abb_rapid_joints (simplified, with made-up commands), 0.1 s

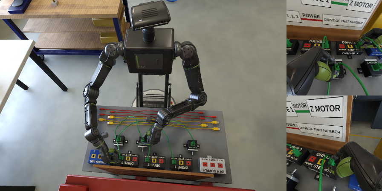R joints 43 34 -36 74 75 -49 21, 618 -160 53, -2 67 -74, 100 5 2, 5, tips 18 32 124, 16 59 125, 7 45 62, -10 43 56, -22 42 51. L joints 35 21 -47 106 26 -68 83, 506 -20 63, 3 -67 -74, -97 -20 14, 4, tips 11 -33 124, 17 -59 126, 7 -45 63, -10 -43 55, -22 -42 51. Torso joints 454. Base. Camera 756 77 1137, -46 -10 -88, -8 99 -8
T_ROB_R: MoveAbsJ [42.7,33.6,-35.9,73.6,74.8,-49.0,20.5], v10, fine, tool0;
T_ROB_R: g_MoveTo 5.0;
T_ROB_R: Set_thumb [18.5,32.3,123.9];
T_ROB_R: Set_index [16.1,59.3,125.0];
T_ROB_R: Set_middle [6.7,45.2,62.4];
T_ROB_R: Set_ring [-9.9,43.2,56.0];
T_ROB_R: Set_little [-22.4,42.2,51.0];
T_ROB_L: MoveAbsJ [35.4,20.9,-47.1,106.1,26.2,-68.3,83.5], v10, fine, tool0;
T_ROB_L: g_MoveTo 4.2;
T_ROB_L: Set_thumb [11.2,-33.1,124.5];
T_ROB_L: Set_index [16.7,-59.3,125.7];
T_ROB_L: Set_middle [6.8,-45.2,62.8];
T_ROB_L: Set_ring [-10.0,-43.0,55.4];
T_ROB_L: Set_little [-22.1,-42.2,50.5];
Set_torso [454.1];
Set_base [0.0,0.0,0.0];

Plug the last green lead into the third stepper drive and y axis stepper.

T_ROB_R: MoveAbsJ [42.8,33.6,-36.1,73.7,74.4,-49.4,21.0], v40, fine, tool0;
T_ROB_R: g_MoveTo 0.0;
T_ROB_R: Set_thumb [18.5,36.8,122.4];
T_ROB_R: Set_index [16.5,54.9,123.5];
T_ROB_R: Set_middle [6.6,45.2,62.6];
T_ROB_R: Set_ring [-10.1,43.8,55.2];
T_ROB_R: Set_little [-22.1,42.2,51.0];
T_ROB_L: MoveAbsJ [35.5,20.8,-47.2,106.2,26.3,-68.9,83.5], v40, fine, tool0;
T_ROB_L: g_MoveTo 0.0;
T_ROB_L: Set_thumb [17.2,-52.1,116.5];
T_ROB_L: Set_index [19.2,-42.3,117.2];
T_ROB_L: Set_middle [6.8,-44.7,65.3];
T_ROB_L: Set_ring [-10.0,-42.0,58.4];
T_ROB_L: Set_little [-21.1,-41.2,53.0];
